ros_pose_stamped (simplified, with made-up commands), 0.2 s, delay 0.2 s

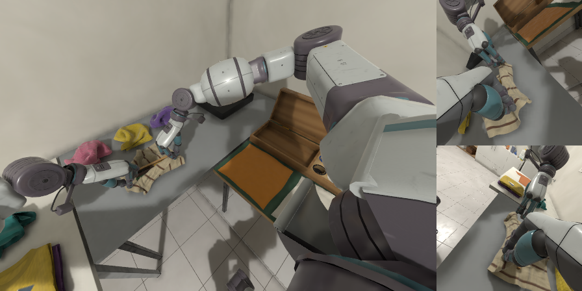R 618 -205 889, 1 0 -100, 7 100 0, 0, tips 22 53 153, 31 65 155, 4 61 155. L 630 7 879, 11 -1 -99, -6 100 -2, 0, tips 15 -61 150, 30 -59 154, 6 -81 153. Base. Head -45 48. Camera 186 -55 1407, 47 -47 -74, -71 -71 0
right_pose: {position: {x: 0.6185, y: -0.2053, z: 0.8887}, orientation: {x: 0.034, y: 0.999, z: -0.002, w: 0.004}}
right_gripper: {position: 0.0000}
right_thumb: {thumb_x: 0.0216, thumb_y: 0.0534, thumb_z: 0.1533}
right_index: {index_x: 0.0311, index_y: 0.0646, index_z: 0.1548}
right_middle: {middle_x: 0.0043, middle_y: 0.0614, middle_z: 0.1553}
left_pose: {position: {x: 0.6295, y: 0.0073, z: 0.8788}, orientation: {x: -0.030, y: 0.998, z: -0.008, w: 0.055}}
left_gripper: {position: 0.0000}
left_thumb: {thumb_x: 0.0151, thumb_y: -0.0613, thumb_z: 0.1500}
left_index: {index_x: 0.0301, index_y: -0.0585, index_z: 0.1535}
left_middle: {middle_x: 0.0058, middle_y: -0.0810, middle_z: 0.1533}
base: {forward: 0.0000, left: 0.0000, turn_left: 0.000}
head: {pan: -0.784, tilt: 0.839}

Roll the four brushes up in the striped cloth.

right_pose: {position: {x: 0.6181, y: -0.2060, z: 0.8892}, orientation: {x: 0.034, y: 0.999, z: -0.001, w: 0.004}}
right_gripper: {position: 0.0006}
right_thumb: {thumb_x: 0.0237, thumb_y: 0.0772, thumb_z: 0.1437}
right_index: {index_x: 0.0285, index_y: 0.0489, index_z: 0.1478}
right_middle: {middle_x: 0.0062, middle_y: 0.0528, middle_z: 0.1505}
left_pose: {position: {x: 0.6300, y: 0.0073, z: 0.8799}, orientation: {x: -0.030, y: 0.998, z: -0.006, w: 0.054}}
left_thumb: {thumb_x: 0.0225, thumb_y: -0.0709, thumb_z: 0.1456}
left_index: {index_x: 0.0293, index_y: -0.0516, index_z: 0.1496}
left_middle: {middle_x: 0.0058, middle_y: -0.0785, middle_z: 0.1522}
